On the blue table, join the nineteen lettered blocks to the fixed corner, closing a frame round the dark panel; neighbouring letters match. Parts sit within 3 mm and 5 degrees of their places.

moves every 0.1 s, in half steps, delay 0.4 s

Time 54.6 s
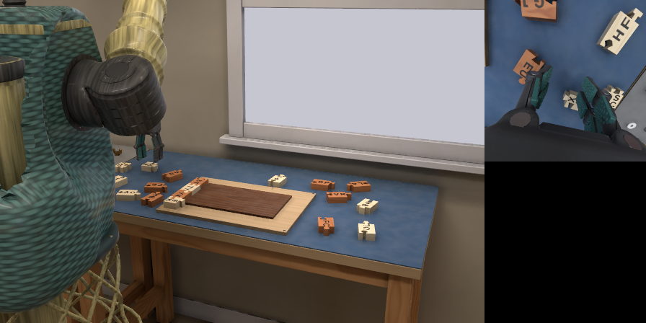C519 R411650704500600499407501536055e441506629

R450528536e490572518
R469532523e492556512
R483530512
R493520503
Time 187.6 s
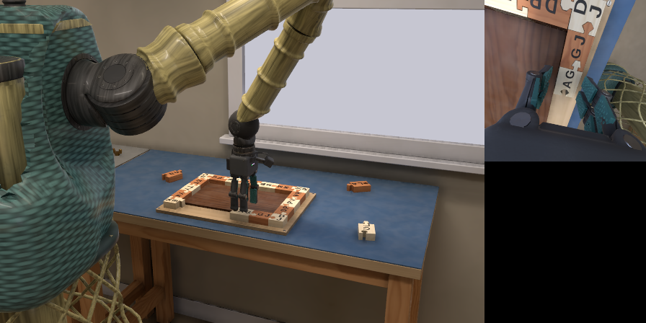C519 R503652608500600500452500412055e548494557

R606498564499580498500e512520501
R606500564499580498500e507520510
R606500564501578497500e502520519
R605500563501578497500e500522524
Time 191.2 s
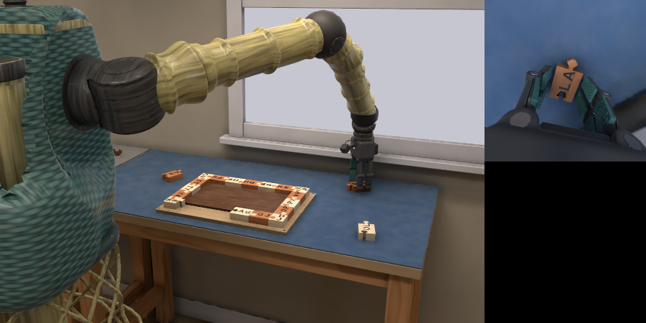C519 R597663666500600499484501599050e549534581

R500482500500500500490
R496466500
R484454494500492500500
R473448488500484500500
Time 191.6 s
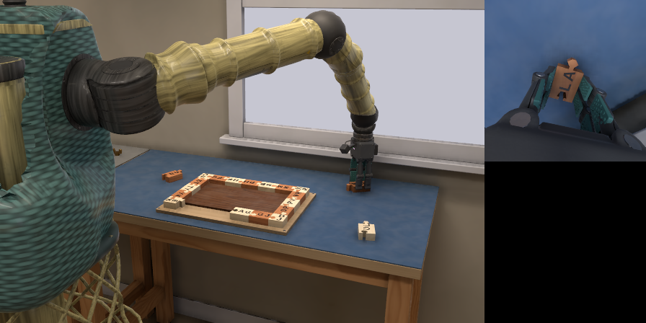C519 R597663666500600499484501599043e549534581

R450456476500468500500
R425468466500452500500e508438459
R406482457498440501500e508442455
R394488454498434501500e505446458
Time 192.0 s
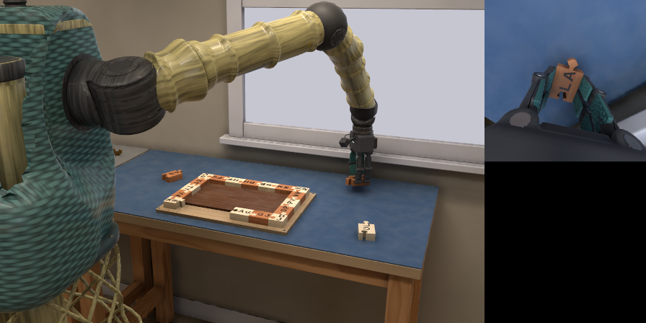C519 R595654665500600500478500597043e549525578

R390494451498430501500e502452462
R389498449498428501500e501460464
R389500449498430501500e501466469
R389500449498430501500
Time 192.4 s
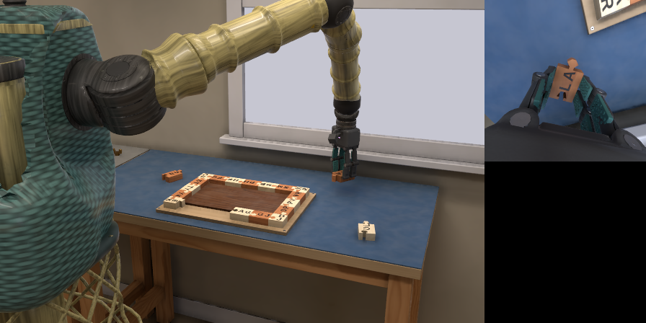C519 R576650656501600500440500580043e551512569

R389498449498428501500
R388498450498428501500e495476485
R388498450498430501500
R392500450499430503500
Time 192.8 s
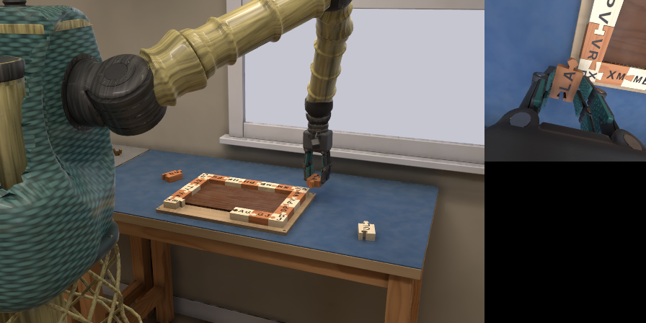C519 R553650644501600500408501538043e550503562

R392500450499430503500e488480503
R389500449498430501500e486482508
R389498449498428501500e480482518
R390498451498430501500e476482524
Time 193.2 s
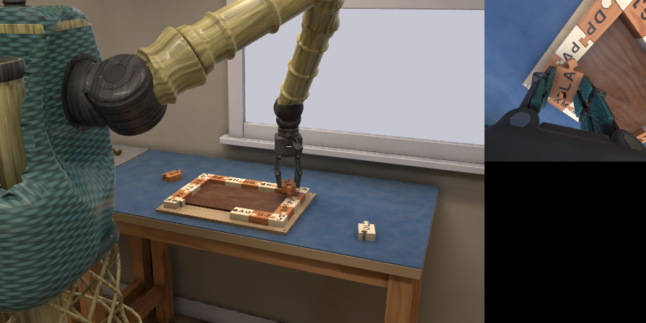C519 R529649633501600500401501485043e548497561

R395502453499434503500
R403506454499436503500
R418508460501446502500e472494539
R436510470500458500500e478502534
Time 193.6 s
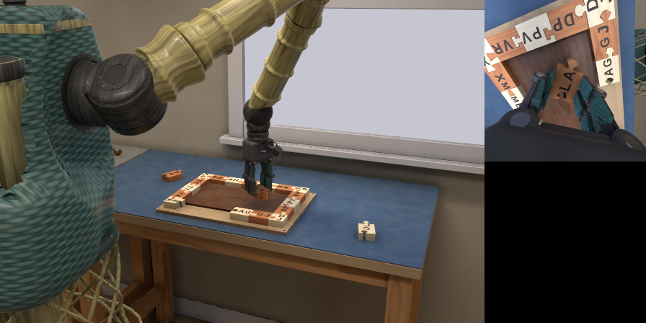C519 R506649622501600500423501437043e543492565

R458512479498474501500
R477514488498486501500
R489510496
R495506498501498502500
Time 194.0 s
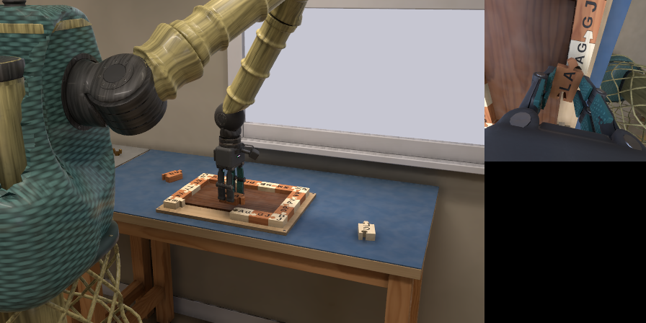C519 R488651613501600500455500411043e536491573

hold
R500500500
hold
R500500500
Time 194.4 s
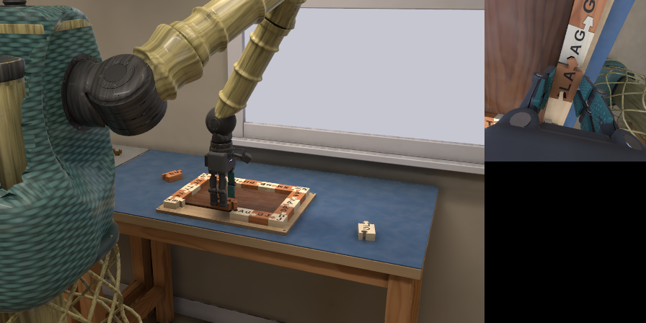C519 R484653612500600499461500408043e535492576

hold
hold
hold
hold
hold
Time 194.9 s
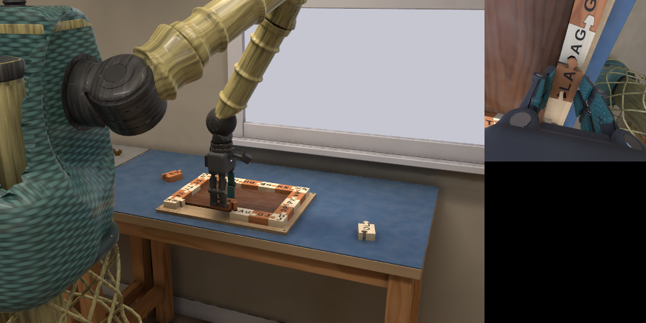C519 R485654612500600500461500408043e536492576

R500500500
R502502499
R502504499
R500506500
hold
R497504499
R499502498
R500504500
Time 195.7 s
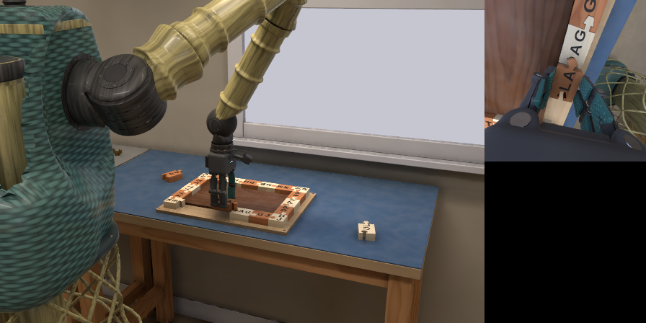C519 R485654611500600500461500408043e536493576

R498506501
R498508501
R496510502
R498510501
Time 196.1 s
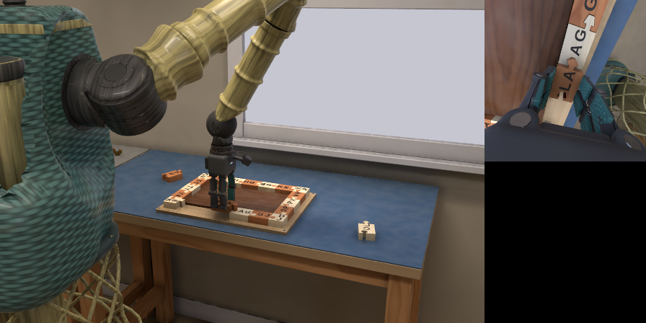C519 R485655611500600500461500408043e536494577

R500510500
R500512500
R498512501
R498506501
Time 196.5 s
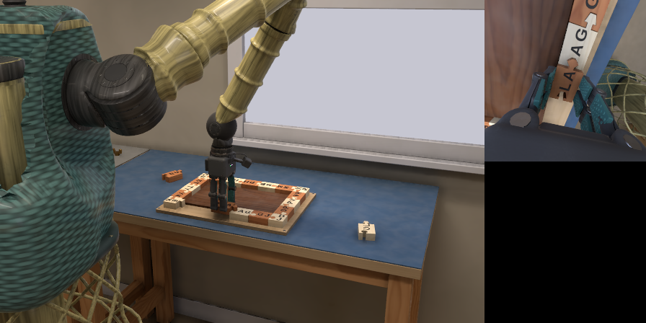C519 R484657612500600500461500408043e535496579

hold
hold
R500500500500500500512
R500500500
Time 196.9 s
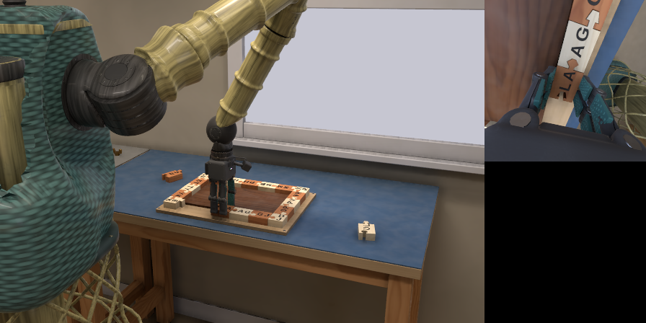C519 R484660612500600500461500408043e536498580

hold
hold
R500494500
R500480500
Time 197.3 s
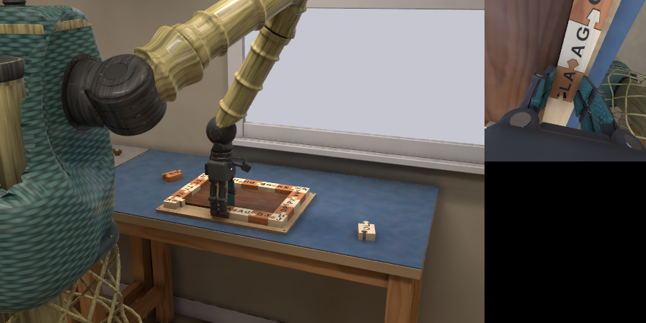C519 R485660612500600500461500408046e536498580

R500466500500502500500
R505462498499510498500e505472472
R516466493499522498500e515478460
R531474491500540500500
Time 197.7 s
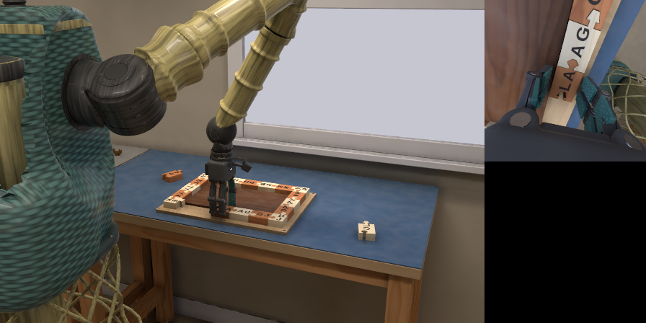C519 R485659612500600500461500408055e535496579

R543482487500554500500
R550490484498566501500
R556496484498574501500e537504442
R558498483500574500500e537508442
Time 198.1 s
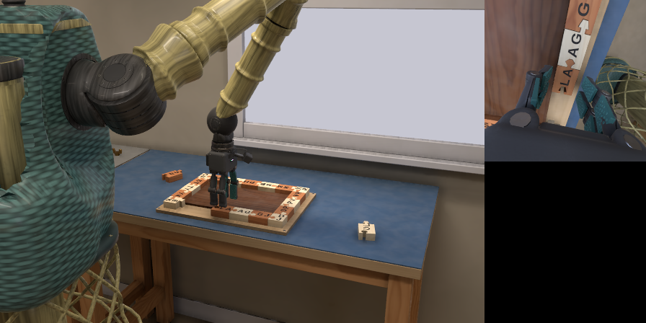C519 R487651611500600500450500414055e538491571

R557500481500574500500e532506444
R557500481498576501500e525506449
R558500483497576499500e524504450
R556500484499574498500e521504453
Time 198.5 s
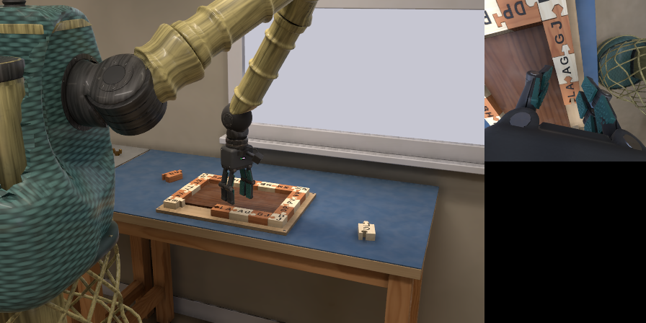C519 R499649607500600499414499449055e546491558

R558500483499576498500e517502455
R558500483499576498500e515502456
R558500483498574501500
R557500481498574501500
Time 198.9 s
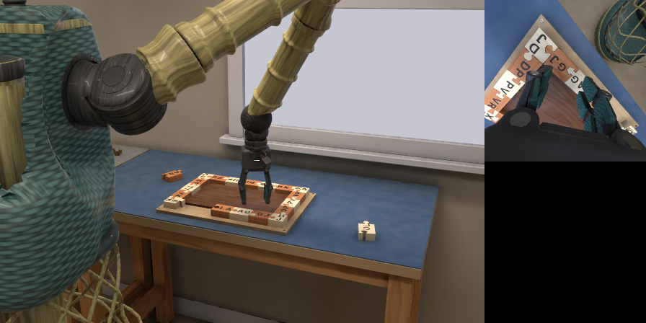C519 R512649603499600499400499504055e551492547

R558498483499576498500e507496466
R556500484499576498500e508498468
R556500484499574498500e504496474
R558500483497574499500e501494478
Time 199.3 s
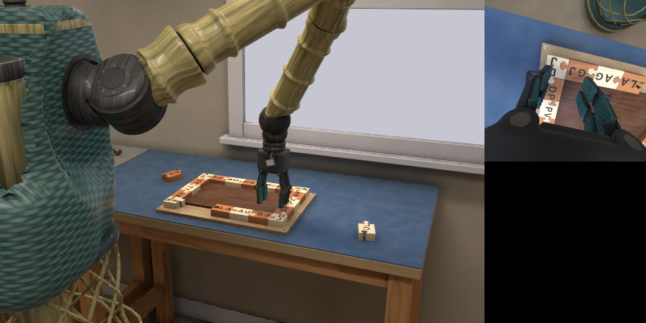C519 R525650600499600500418499558055e554492537

R556500484498576501500e500494480
R558500483500576500500e499492483
R557498481499574498500e498490486
R558498483499574498500e496492491
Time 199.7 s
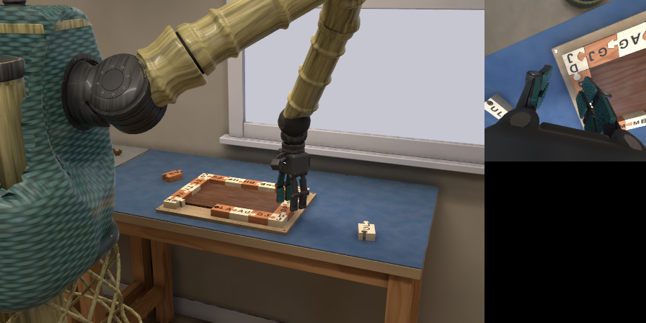C519 R538650596499600500463500593055e556492530

R556500484497574499500e497492497
R558500483497574499500e496490500
R558498483500576500500e495490502
R557500481500576500500e495492502
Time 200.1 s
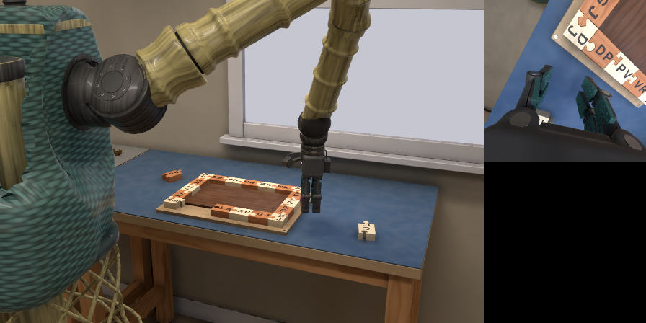C519 R550649592499600500519500598055e556491526

R557500481499574498500e495494504
R558500483499574498500e495494509
R558500483499574498500e490490522
R555504482497572499500e481486550
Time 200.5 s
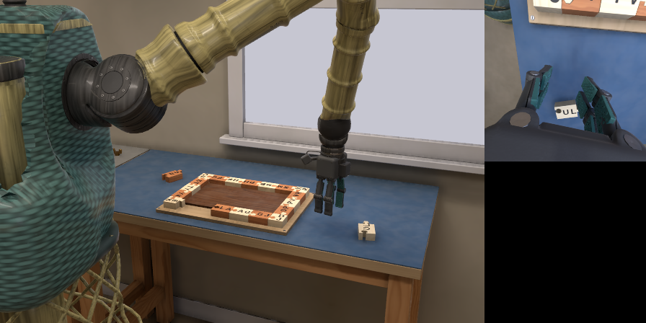C519 R563649588499600500570500572055e555489525

R550508484497564499500e477486570
R541516488499552498500e481496570
R531524491501540497500e489508560
R520526491500526500500e493514549
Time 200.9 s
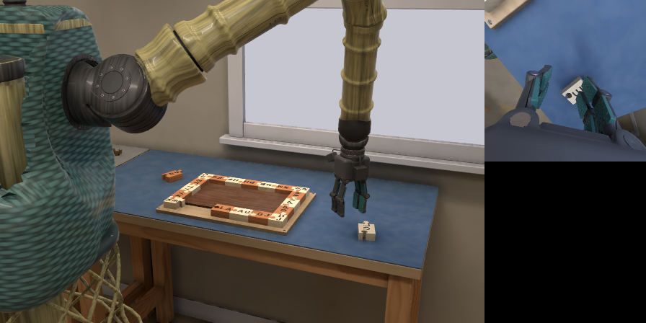C519 R576650584500600500597500523055e553488530

R511522495500514500500e495514537
R502516499e496510526
hold
R500500500
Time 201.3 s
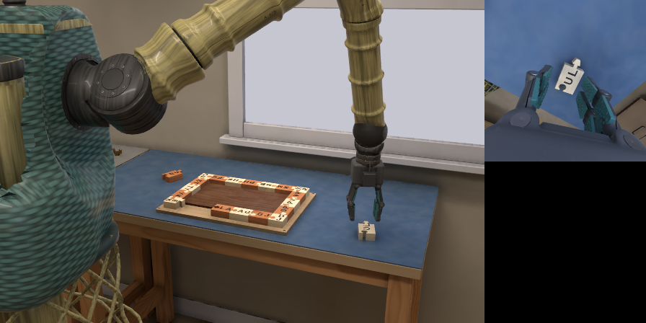C519 R584654582500600500599500487055e551489543

hold
hold
hold
hold
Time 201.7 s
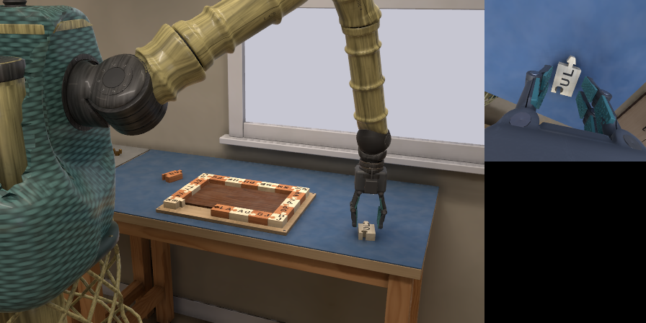C519 R585657582500600500599500483055e550490546

R497506499
R497514497499500498500
R497522499
R498524501
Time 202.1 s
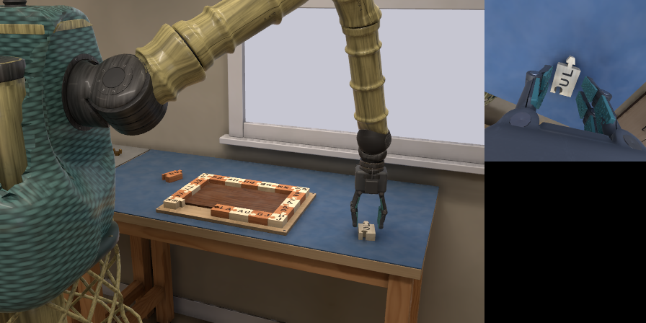C519 R585657582500600500599500483055e550490546

R500516500
R499506498500500500460
R497500499500500500460
R496500502500500500460
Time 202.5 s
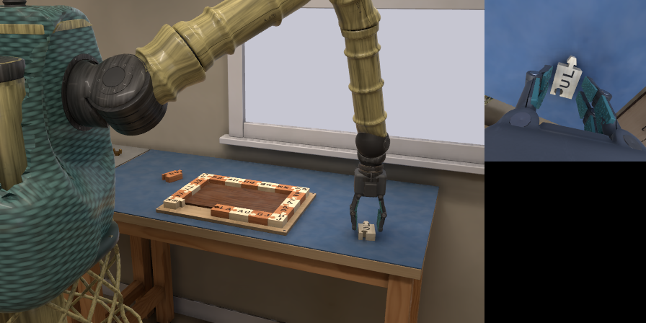C519 R585661582501600499599499483055e551493549

R498500501500500500490
R498496501500500500490
R498482501500500500490
R497466499500498500500
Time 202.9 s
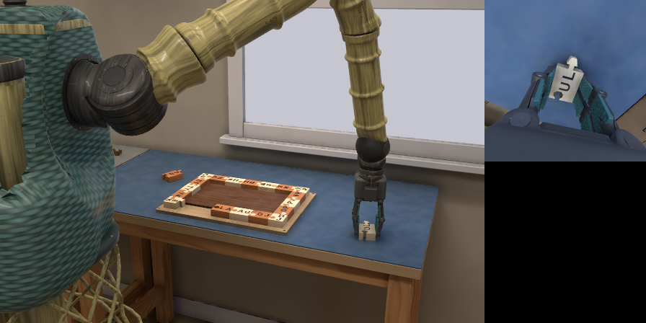C519 R585663581500600499599499483043e551494549

R492454501500492500500
R483452506500482500500
R467460510500466500500e484466483
R452472515500450500500e487472486
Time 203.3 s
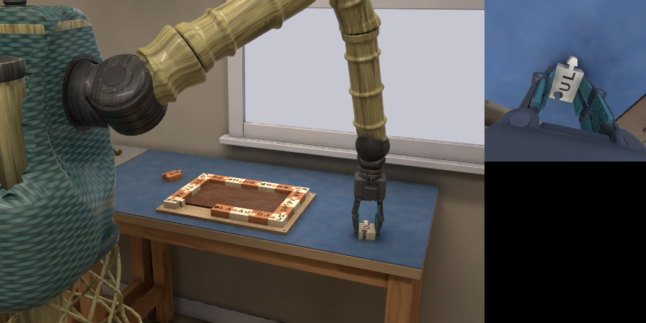C519 R585661582500600499599500484043e550492548

R441482520500436500500e488478497
R436488522500428500500e488484503
R434494523500426500500e489488505
R431496522500424500500e491492509
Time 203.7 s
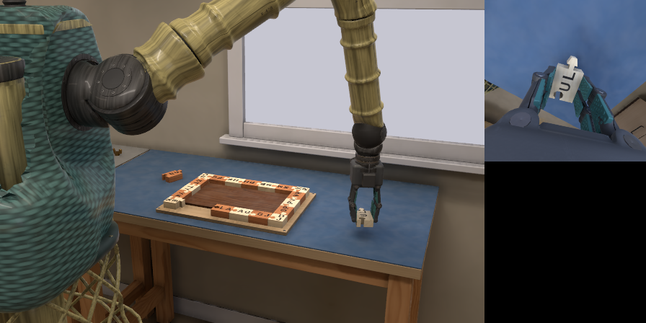C519 R580652583501600500600499503043e547484545

R430498520500424500500e492494510
R431498522500426500500e491494513
R433498521500426500500e491496513
R431498522500424500500e490496516
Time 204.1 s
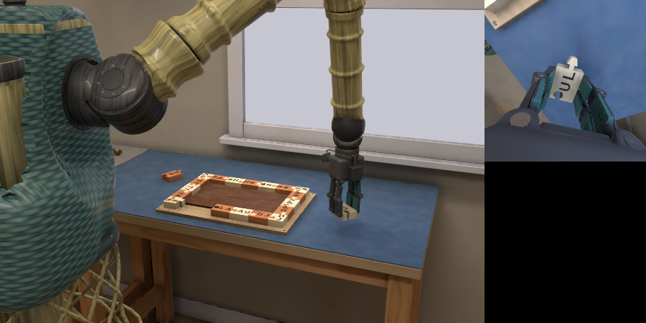C519 R566650587501600500584499554043e544481547

R431498522500426500500
R433498521500426500500
R431500522501424502500e492500517
R430500520501424502500e495502513
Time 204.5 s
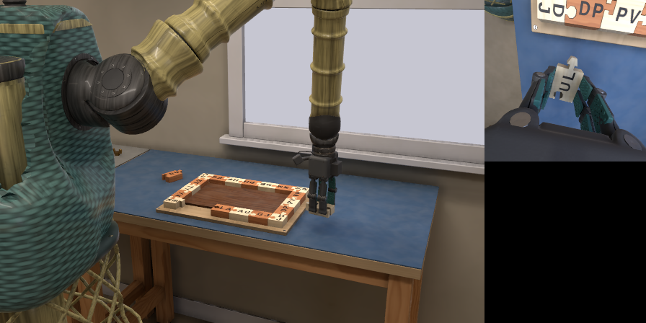C519 R552650592502600500541499591043e541479551

R435498521500426500500e491502519
R433498521500426500500e490502522
R431498522500424500500e490504522
R430498520500424500500e489504525
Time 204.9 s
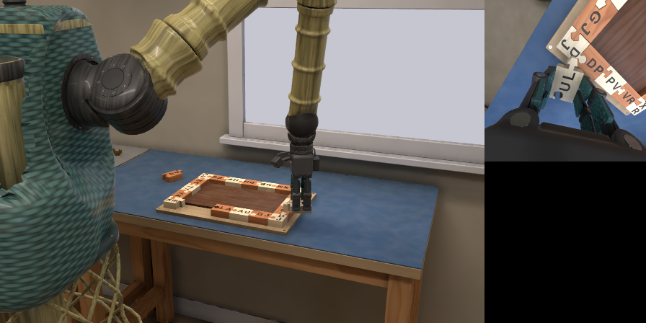C519 R537650597501600500485500599043e537479557

R433498521500426500500e488504527
R433500521500426500500e484504529
R433500521500426500500e483506532
R431498522500424500500e480504533
